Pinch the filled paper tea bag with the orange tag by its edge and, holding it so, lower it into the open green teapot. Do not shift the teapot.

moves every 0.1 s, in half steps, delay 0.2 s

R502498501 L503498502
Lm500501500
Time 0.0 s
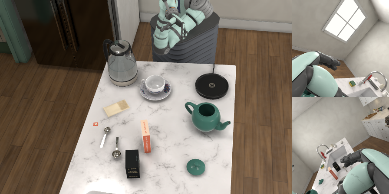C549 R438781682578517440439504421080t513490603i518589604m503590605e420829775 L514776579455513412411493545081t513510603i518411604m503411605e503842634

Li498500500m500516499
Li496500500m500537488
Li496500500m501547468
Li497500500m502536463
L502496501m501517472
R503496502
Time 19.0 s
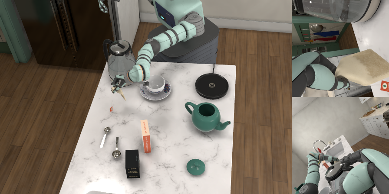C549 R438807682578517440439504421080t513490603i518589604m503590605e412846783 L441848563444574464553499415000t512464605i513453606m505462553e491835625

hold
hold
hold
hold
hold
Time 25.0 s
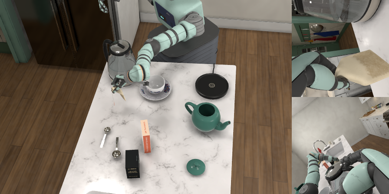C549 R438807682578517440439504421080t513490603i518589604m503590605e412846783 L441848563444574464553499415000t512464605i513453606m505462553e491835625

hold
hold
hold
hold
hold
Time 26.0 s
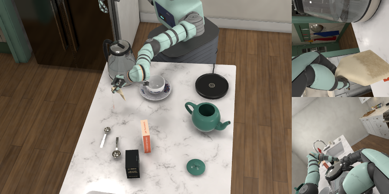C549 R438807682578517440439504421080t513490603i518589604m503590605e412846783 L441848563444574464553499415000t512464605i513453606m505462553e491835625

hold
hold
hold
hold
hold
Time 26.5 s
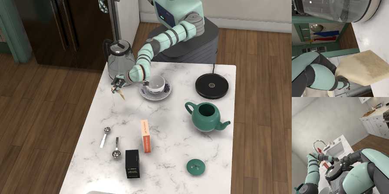C549 R438807682578517440439504421080t513490603i518589604m503590605e412846783 L441848563444574464553499415000t512464605i513453606m505462553e491835625

hold
hold
hold
hold
hold
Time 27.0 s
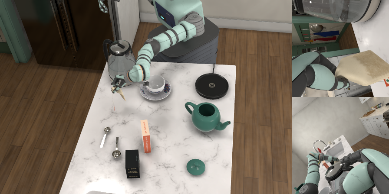C549 R438807682578517440439504421080t513490603i518589604m503590605e412846783 L441848563444574464553499415000t512464605i513453606m505462553e491835625

hold
hold
hold
hold
hold
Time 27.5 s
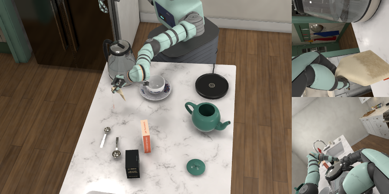C549 R438807682578517440439504421080t513490603i518589604m503590605e412846783 L441848563444574464553499415000t512464605i513453606m505462553e491835625

hold
hold
hold
hold
L509494501
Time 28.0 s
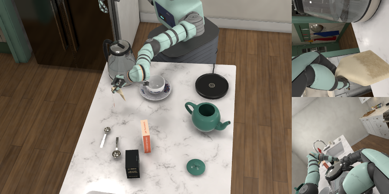C549 R438807682578517440439504421080t513490603i518589604m503590605e412846783 L441848563444574464553499415000t512464605i513453606m505462553e491835625

L515490498500498500500
L526486495501494498500
L536480492503492499500
L548476487503492499500
L557472484500490500500e509488489
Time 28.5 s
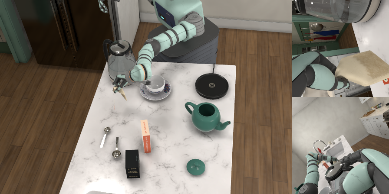C549 R438807682578517440439504421080t513490603i518589604m503590605e412846783 L444847562445575463555499417000t512464605i513453606m505462553e491835624

L570468478501486498500e508464498
L579464476503484499500t501488496i502515495e512442496
L587464474503482499500t501486495i503517494e520432494
L595466472502480497500t501484494i503518493e529428492
L599470469503480495500t502482494i504520493e539430486
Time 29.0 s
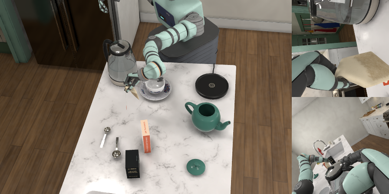C549 R438807681578517440439504421080t513490603i518589604m503590605e412846783 L461839555450575458565500424000t512464605i513453607m505462553e494826622

Re499504497 L597474468504480498500t502480493i503521491e547438482
L598478467504480498500t500479492i501522490m500500499e549452481
L598482467502480497500
L598488467502480497500
L598492467502480497500t502484494i503518493
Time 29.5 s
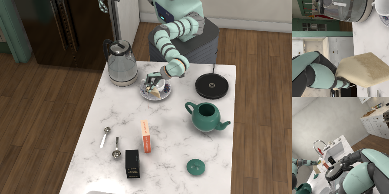C549 R438807682578517440439504421080t513490603i518589604m503590605e412846783 L487833546460578452578502437000t512464605i513453607m505462553e505807619

L597496466502482497500t501489496i502514495
L597500466501480498500
L598500467503480499500m500500501
L598500467503480499500
L592502470501482498500t500487496i501515495
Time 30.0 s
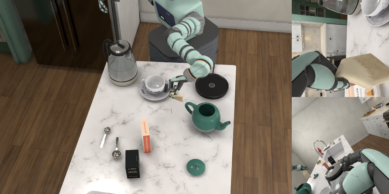C549 R438807681578517440439504421080t513490603i518589604m503590605e412846783 L518832534472580447589501455000t513464605i514453607m505462552e523806608

L585500473501484498500t501485495i502516494
L574500475501484498500t501484494i502518493
L562500480501486498500t501482493i502519492m500500499
L551498487501490498500t502481493i498519492
L540496489500492500500t503482494i500518493
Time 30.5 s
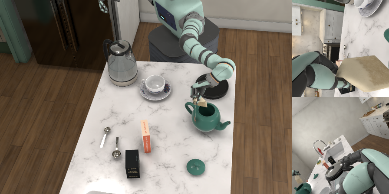C549 R439807681578517440439504421080t513490603i518589604m503590605e412846783 L540833526481582445595501468000t513464606i519455606m505462553e537810602

L528496494498494499500t505484495i503517494
L518498497498496499500t504488497i502512496
L509496501
Lt505487496m500500501
hold
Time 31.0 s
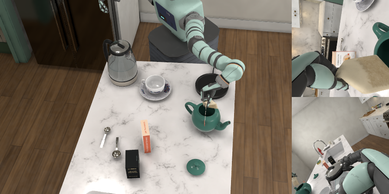C549 R439807681578518440439504421080t513490603i518589604m503590605e412846783 L550834522485582445597500475000t509465605i514455606m505462553e546812600

Li502512496
hold
hold
L498496503
L497496505
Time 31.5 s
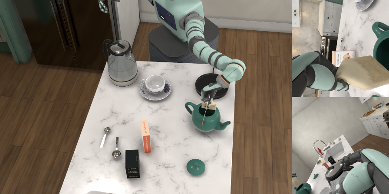C549 R439807681578517440439504421080t513490603i518589604m503590605e412846783 L550833522486582445597500475000t509466606i514456606m505462553e546812600

hold
L500494504
hold
hold
hold
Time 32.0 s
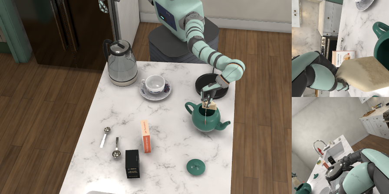C549 R439807681578517440439504421080t513490603i518589604m503590605e412846783 L549833522486582445597500475000t509466606i514456606m505462553e546812600

hold
hold
hold
hold
hold
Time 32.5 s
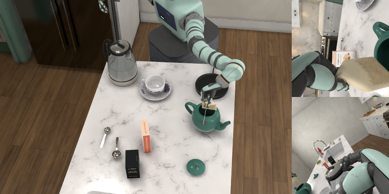C549 R439807681578518440439504421080t513490603i518589604m503590605e412846783 L549833522486582445597500475000t509466606i514456606m505462553e546812600

hold
hold
hold
hold
hold
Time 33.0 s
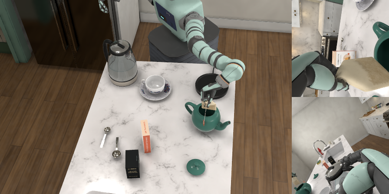C549 R439807681578517440439504421080t513490603i518589604m503590605e412846783 L549833522486582445597500475000t509466606i514456606m505462553e546812600

hold
hold
hold
hold
hold
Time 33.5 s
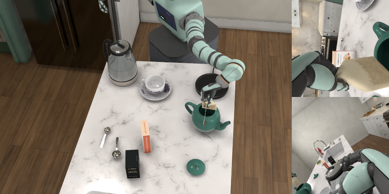C549 R439807681578517440439504421080t513490603i518589604m503590605e412846783 L549833522486582445597500475000t509466606i514456606m505462553e546812600

hold
hold
hold
hold
hold
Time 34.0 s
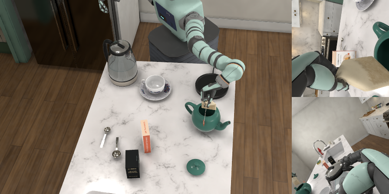C549 R439807681578517440439504421080t513490603i518589604m503590605e412846783 L549833522486582445597500475000t509466606i514456606m505462553e546812600

hold
hold
hold
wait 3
L499500509
L497502512
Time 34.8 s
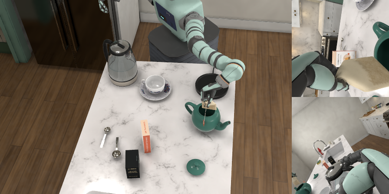C549 R439807681578518440439504421080t513490603i518589604m503590605e412846783 L549833522486582445597500475000t509466606i514456606m505462553e546812600

L495504516
L495508520
L495512520t505486496i502512496
L496516514t505484495i503514495
L499518509t505482495i503515494m500500499
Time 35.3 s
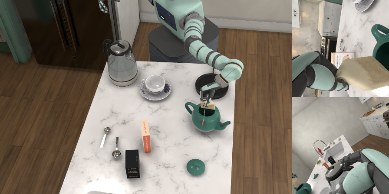C549 R439807681578518440439504421080t513490603i518589604m503590605e412846783 L548835525486582444597500475000t509466606i514456606m505462553e540812601

L501520506t504487496i500511496
L502520504t503488496
L501520506m500501500
L502522508
L505522510
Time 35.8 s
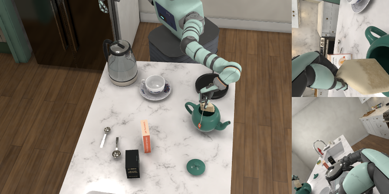C549 R439807681578518440439504421080t513490603i518589604m503590605e412846783 L548842526486582444597500475000t507465605i515456606m505462553e536814601

L508526514
L509532515
L509536515t506487497i501512496
L509538515i501511496
L508534514
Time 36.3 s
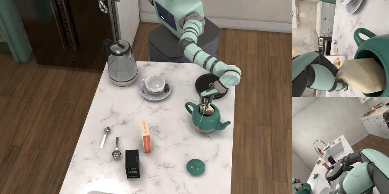C549 R439807681578518440439504421080t513490603i518589604m503590605e412846783 L549850528485582444597500475000t507465605i515456606m505462553e534815601

L506528513t506486496
L507522511t506487497
L506516509
L505510508
L503506507
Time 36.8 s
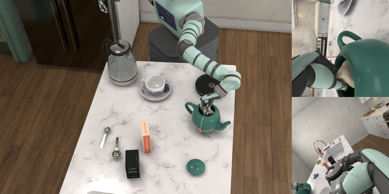C549 R439807681578518440439504421080t513490603i518589604m503590605e412846783 L551860531486582444597500475000t507465605i515456606m505462553e532818600

hold
hold
hold
hold
hold
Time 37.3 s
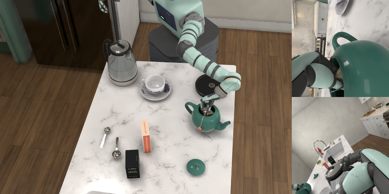C549 R439807681578517440439504421080t513490603i518589604m503590605e412846783 L552862532486582444597500475000t507465605i515456606m505462553e532819600

hold
hold
hold
hold
hold
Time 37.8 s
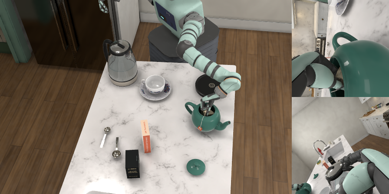C549 R439807681578517440439504421080t513490603i518589604m503590605e412846783 L552862532486582445597500475000t507465605i515456606m505462553e532819600

hold
hold
hold
hold
hold
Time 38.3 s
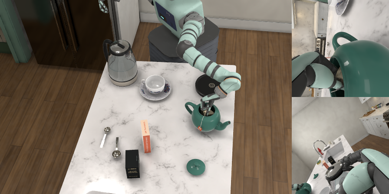C549 R439807681578517440439504421080t513490603i518589604m503590605e412846783 L552862532486582445597500475000t507465605i515456606m505462553e532819600

hold
hold
Lt506490498i501509497m500501501
Lt505502500i499500499m500499503
Lt505510500i497488501m500501505
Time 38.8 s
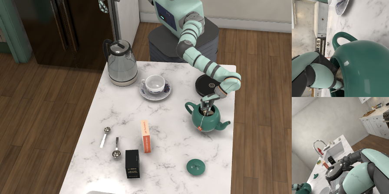C549 R439807681578517440439504421080t513490603i518589604m503590605e412846783 L552862532486582445597500475000t507465605i515456606m505462553e532819600

Lt505513499i497484500m500501505
Lt504513498i497481500m500500505
Lt501508499i499490499m500500505
Lt500503500i500498499m500500502
Lm500500501
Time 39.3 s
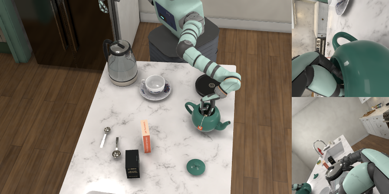C549 R439807681578517440439504421080t513490603i518589604m503590605e412846783 L552862532486582445597500475010t513476605i513444607m505463559e532819600

L501492503m500501501
L502484504
L506472506
L507458507
L513444510t500505500i500496500
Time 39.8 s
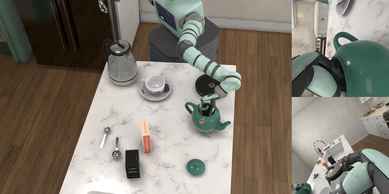C549 R439807681578517440439504421080t513490603i518589604m503590605e412846783 L552861532486582445597500475014t513479605i513442606m505463562e532818600

L521432515t500510500i500490500
L532424520t500515500i500485500
L546418528t500518500i500483500
L551420532t500519499i500482499
L549428531t500518498i500483498e545448523
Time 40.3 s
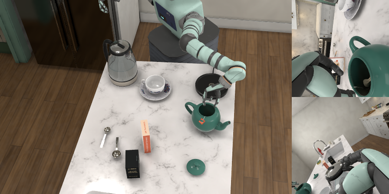C549 R439807681578517440439504421080t513490603i518589604m503590605e412846783 L557846535486582445597500475026t513487605i513433606m505464562e537808603

L543440526e542454524
L532452520e533468518
L524464515
L517476511
L509484508
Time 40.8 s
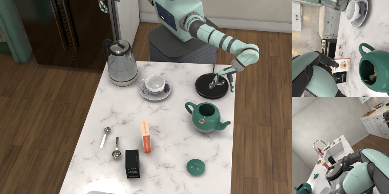C549 R439807681578517440439504421080t513490603i518589604m503590605e412846783 L569828542486582444597500475060t512510603i513411604m505464562e548794609

hold
L501496503
hold
hold
hold
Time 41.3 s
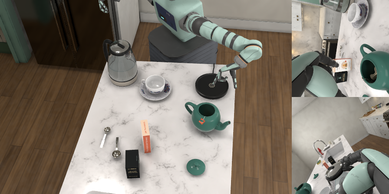C549 R439807681578517440439504421080t513490603i518589604m503590605e411846783 L571825543486582444597500475061t513510603i513411604m505464562e551792610

hold
hold
hold
hold
hold
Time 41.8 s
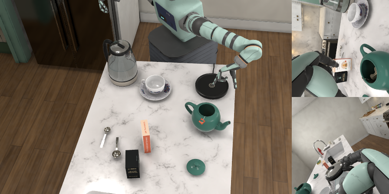C549 R439807681578517440439504421080t513490603i518589604m503590605e411846783 L571825543486582444597500475061t513510603i513411604m505464562e551792610

hold
hold
hold
hold
hold
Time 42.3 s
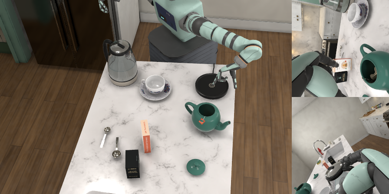C549 R439807681578517440439504421080t513490603i518589604m503590605e411846783 L571825543486582444597500475061t513510603i513411604m505464562e551792610

done
